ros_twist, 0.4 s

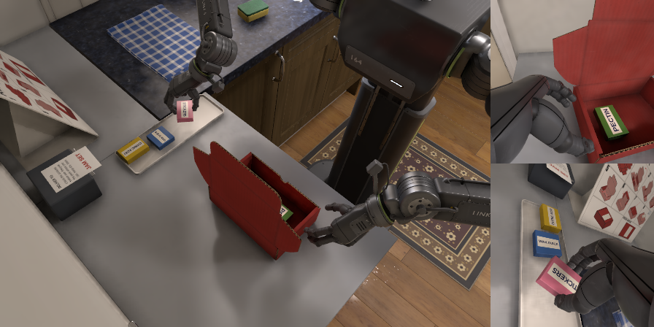R 473 -336 62, 1 0 -100, 78 -62 0, 37, tips 13 14 104, 20 63 105, 5 64 105, -8 34 50, -18 34 45. L 496 134 102, -1 -67 -74, -99 -9 10, 58, tips 12 -4 105, 20 -75 105, 5 -74 105, -8 -34 55, -18 -33 50. Base. Camera 886 275 841, -42 -39 -82, -70 71 2

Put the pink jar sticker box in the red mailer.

right_twist: {linear: {x: 0.001, y: 0.000, z: 0.003}, angular: {x: 0.00, y: 0.00, z: 0.00}}
right_gripper: {position: 0.022}
right_thumb: {thumb_x: 0.000, thumb_y: 0.000, thumb_z: 0.000}
right_index: {index_x: 0.000, index_y: 0.000, index_z: 0.000}
right_middle: {middle_x: 0.000, middle_y: 0.000, middle_z: 0.000}
right_ring: {ring_x: 0.000, ring_y: 0.002, ring_z: -0.007}
right_little: {little_x: -0.001, little_y: 0.003, little_z: -0.006}
left_twist: {linear: {x: 0.000, y: 0.000, z: 0.000}, angular: {x: 0.00, y: 0.00, z: 0.00}}
left_gripper: {position: 0.058}
left_thumb: {thumb_x: 0.000, thumb_y: 0.000, thumb_z: 0.000}
left_index: {index_x: 0.000, index_y: 0.000, index_z: 0.000}
left_middle: {middle_x: 0.000, middle_y: 0.000, middle_z: 0.000}
left_ring: {ring_x: 0.000, ring_y: 0.000, ring_z: 0.000}
left_little: {little_x: 0.000, little_y: 0.000, little_z: 0.000}
cmd_vel: {linear: {x: 0.000, y: 0.000}, angular: {z: 0.000}}
